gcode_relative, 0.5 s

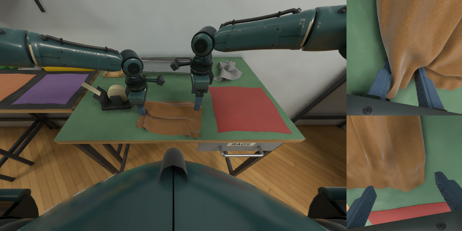R 479 -89 888, 0 -1 -100, 100 0 0, 89. L 473 128 834, 3 0 -100, -100 1 -3, 34. Base. Head 0 50. Camera 106 0 1227, 64 0 -77, 0 -100 0

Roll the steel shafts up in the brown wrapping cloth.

T2 G91 G1 X-10.3 Y0.4 Z0.7 A-0.1 B-1.0 C0.0 S50.1
